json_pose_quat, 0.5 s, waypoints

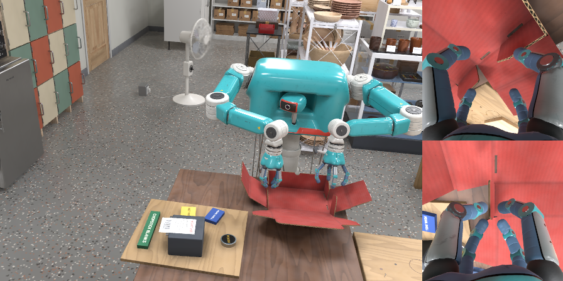R 544 -99 115, 9 -1 -100, 68 73 5, 24, tips 0 -18 123, 19 0 123, 0 19 123, -18 0 123. L 450 141 96, 22 0 -98, -97 -3 -22, 77, tips 0 44 123, 46 0 123, 0 -46 123, -47 0 123. Base. Camera 1880 -166 940, -89 -11 -45, -14 99 4
{"right": {"position": [0.544, -0.099, 0.115], "rotation": [0.041, 0.369, 0.928, 0.013], "gripper": 0.024, "thumb": [0.000, -0.018, 0.123], "index": [0.019, 0.000, 0.123], "middle": [0.000, 0.019, 0.123], "ring": [-0.018, 0.000, 0.123]}, "left": {"position": [0.450, 0.141, 0.096], "rotation": [0.077, -0.714, 0.691, -0.080], "gripper": 0.077, "thumb": [0.000, 0.044, 0.123], "index": [0.046, 0.000, 0.123], "middle": [0.000, -0.046, 0.123], "ring": [-0.047, 0.000, 0.123]}, "base": [0.000, 0.000, 0.000]}

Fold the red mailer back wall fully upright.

{"right": {"position": [0.562, -0.099, 0.117], "rotation": [0.049, 0.370, 0.928, 0.020], "thumb": [0.000, -0.019, 0.123]}, "left": {"position": [0.449, 0.142, 0.089], "rotation": [0.082, -0.713, 0.691, -0.083], "gripper": 0.090, "thumb": [0.000, 0.057, 0.123], "index": [0.047, 0.000, 0.123], "middle": [0.000, -0.047, 0.123], "ring": [-0.046, 0.000, 0.123]}}
